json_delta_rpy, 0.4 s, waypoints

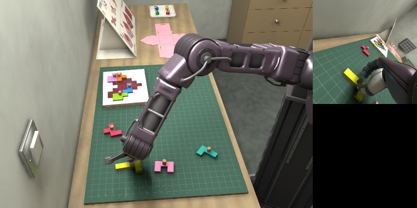R 376 -525 44, 0 0 -100, -78 -63 0, 21, tips 13 23 104, 20 56 105, 5 57 105, -9 34 55, -18 33 49. Base. Camera 859 -207 788, -67 -32 -67, -42 91 -1

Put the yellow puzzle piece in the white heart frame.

{"arm": {"position": {"x": 0.7, "y": 0.5, "z": -8.5}, "rotation": {"roll": 0.0, "pitch": 0.0, "yaw": 0.1}, "grip": 0.10, "thumb": {"thumb_x": 0.1, "thumb_y": 5.9, "thumb_z": 0.0}, "index": {"index_x": 0.0, "index_y": -8.6, "index_z": 0.1}, "middle": {"middle_x": 0.0, "middle_y": -7.1, "middle_z": 0.0}, "ring": {"ring_x": 0.4, "ring_y": 0.1, "ring_z": -0.7}, "little": {"little_x": 0.4, "little_y": 0.0, "little_z": -0.8}}, "base": {"forward": 0.1, "left": -0.1, "turn_left": 0.0}}
